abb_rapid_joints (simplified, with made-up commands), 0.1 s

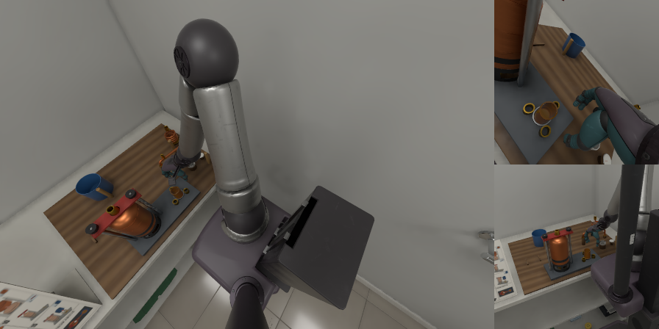R joints 36 30 26 133 -43 -14 8, 429 2 868, -1 1 -100, 93 37 -1, 58, tips 15 10 124, 23 83 126, 7 83 125, -10 40 66, -21 39 59. Torso joints 678. Base. Camera -20 99 1548, 30 -42 -86, -81 -58 0
MoveAbsJ [35.6,29.5,26.0,133.4,-43.4,-13.8,7.8], v10, fine, tool0;
g_MoveTo 58.3;
Set_thumb [14.7,9.9,124.5];
Set_index [23.4,83.4,125.5];
Set_middle [6.6,83.0,125.1];
Set_ring [-10.3,40.3,65.8];
Set_little [-21.3,39.2,59.4];
Set_torso [677.8];
Set_base [0.0,0.0,0.0];

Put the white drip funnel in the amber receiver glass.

MoveAbsJ [43.9,33.5,26.1,126.8,-46.7,-10.7,10.5], v400, fine, tool0;
Set_thumb [14.8,10.0,124.5];
Set_index [23.4,83.5,125.5];
Set_ring [-10.3,40.2,65.7];
Set_little [-20.9,39.2,59.5];
Set_base [-0.1,0.0,0.0];
